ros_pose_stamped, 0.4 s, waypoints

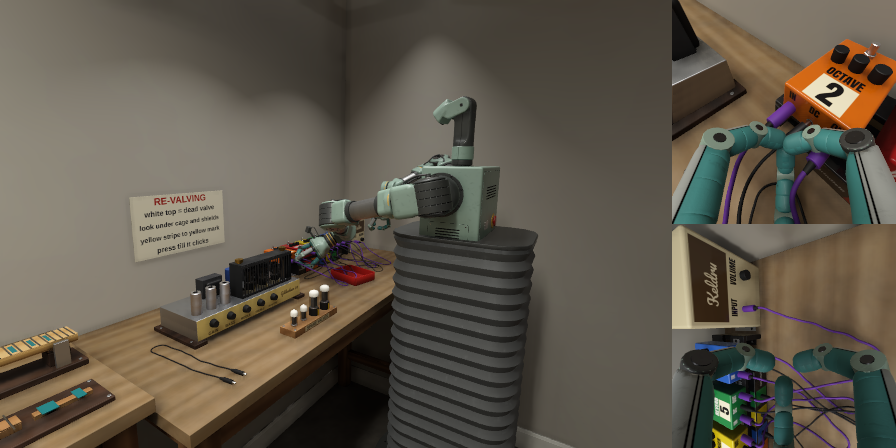R 515 -391 161, 46 -33 -82, -66 49 -57, 20, tips 0 -18 133, 16 9 132, -15 9 133. L 645 54 72, 63 56 -54, 78 -43 46, 0, tips 0 8 130, 8 -2 134, -8 -3 134. Base. Camera -263 1154 482, 54 -83 -17, -84 -55 1
right_pose: {position: {x: 0.5152, y: -0.3914, z: 0.1609}, orientation: {x: -0.430, y: 0.852, z: -0.265, w: 0.136}}
right_gripper: {position: 0.0198}
right_thumb: {thumb_x: 0.0000, thumb_y: -0.0180, thumb_z: 0.1327}
right_index: {index_x: 0.0155, index_y: 0.0091, index_z: 0.1323}
right_middle: {middle_x: -0.0155, middle_y: 0.0087, middle_z: 0.1328}
left_pose: {position: {x: 0.6449, y: 0.0538, z: 0.0720}, orientation: {x: -0.696, y: -0.534, z: -0.479, w: 0.036}}
left_gripper: {position: 0.0004}
left_thumb: {thumb_x: 0.0000, thumb_y: 0.0078, thumb_z: 0.1295}
left_index: {index_x: 0.0080, index_y: -0.0019, index_z: 0.1345}
left_middle: {middle_x: -0.0081, middle_y: -0.0027, middle_z: 0.1341}
base: {forward: 0.0000, left: 0.0000, turn_left: 0.000}

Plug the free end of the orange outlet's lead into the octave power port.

right_pose: {position: {x: 0.5152, y: -0.3916, z: 0.1607}, orientation: {x: -0.430, y: 0.853, z: -0.264, w: 0.136}}
right_thumb: {thumb_x: 0.0000, thumb_y: -0.0178, thumb_z: 0.1330}
right_index: {index_x: 0.0149, index_y: 0.0091, index_z: 0.1323}
right_middle: {middle_x: -0.0151, middle_y: 0.0084, middle_z: 0.1321}
left_pose: {position: {x: 0.6581, y: 0.0465, z: 0.0817}, orientation: {x: -0.695, y: -0.534, z: -0.481, w: 0.035}}
left_gripper: {position: 0.0121}
left_thumb: {thumb_x: 0.0000, thumb_y: -0.0031, thumb_z: 0.1215}
left_index: {index_x: -0.0180, index_y: 0.0106, index_z: 0.1097}
left_middle: {middle_x: 0.0160, middle_y: 0.0100, middle_z: 0.1102}
base: {forward: 0.0001, left: 0.0000, turn_left: 0.000}
